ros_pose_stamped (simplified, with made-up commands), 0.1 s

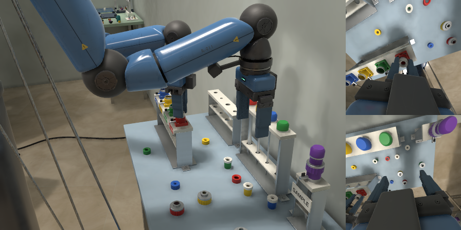R 519 -262 233, 0 0 -100, 0 -100 0, 87. L 412 -23 174, 0 1 -100, -58 -82 -1, 24. Base. Camera 192 -887 584, 20 88 -43, 97 -24 -4
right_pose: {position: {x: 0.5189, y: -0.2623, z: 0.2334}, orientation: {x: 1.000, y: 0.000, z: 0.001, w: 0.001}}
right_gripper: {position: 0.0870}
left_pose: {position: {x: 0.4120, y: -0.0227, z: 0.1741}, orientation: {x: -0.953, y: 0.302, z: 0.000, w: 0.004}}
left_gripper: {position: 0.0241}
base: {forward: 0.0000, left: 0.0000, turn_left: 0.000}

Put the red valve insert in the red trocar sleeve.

right_pose: {position: {x: 0.5229, y: -0.2320, z: 0.2040}, orientation: {x: 1.000, y: 0.004, z: 0.001, w: 0.001}}
right_gripper: {position: 0.0470}
left_pose: {position: {x: 0.4116, y: -0.0221, z: 0.1738}, orientation: {x: -0.953, y: 0.302, z: 0.005, w: 0.003}}
left_gripper: {position: 0.0401}
base: {forward: 0.0002, left: -0.0002, turn_left: 0.000}
